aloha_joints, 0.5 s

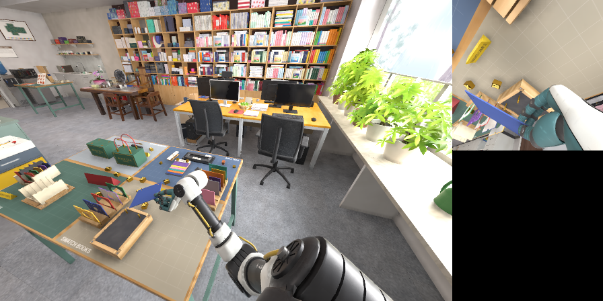R joints 19 11 107 40 -84 160, 578 -185 187, 81 58 -8, -14 7 -99, 0, tips 15 39 125, 24 54 126, 7 53 125, -10 41 61, -22 40 55. Torso joints 428. Base. Head -46 32. Camera 54 -75 712, 59 -60 -54, -72 -70 0
[0.327, 0.186, 1.870, 0.698, -1.465, 2.792, 0.00, 0.015, 0.039, 0.125, 0.024, 0.054, 0.126, 0.007, 0.053, 0.125, -0.010, 0.041, 0.061, -0.022, 0.040, 0.055, 0.428, 0.000, 0.000, 0.000, -0.799, 0.564]

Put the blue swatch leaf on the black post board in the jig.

[0.327, 0.188, 1.869, 0.699, -1.464, 2.792, 0.00, 0.017, 0.046, 0.123, 0.023, 0.051, 0.125, 0.006, 0.051, 0.124, -0.010, 0.041, 0.061, -0.022, 0.040, 0.055, 0.428, 0.020, 0.106, -0.122, -0.796, 0.564]
